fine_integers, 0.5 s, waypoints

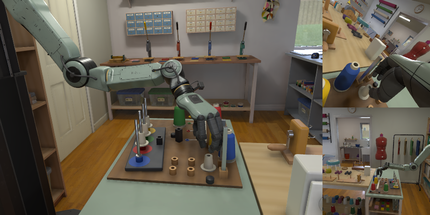R 782 -58 951, 16 -16 -98, 68 -70 22, 35, tips 19 29 149, 31 83 150, 8 83 150, -13 49 79. Camera 846 -699 1282, -30 90 -31, 95 30 -4
78157,-5779,95070,27176,11049,1275,3525,1894,2851,14867,3066,8267,15003,769,8306,15017,-1344,4871,7924

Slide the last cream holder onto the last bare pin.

78113,-5754,91280,27135,11067,1288,3540,1903,2822,14866,3066,8359,15004,766,8310,15014,-1342,4851,7866
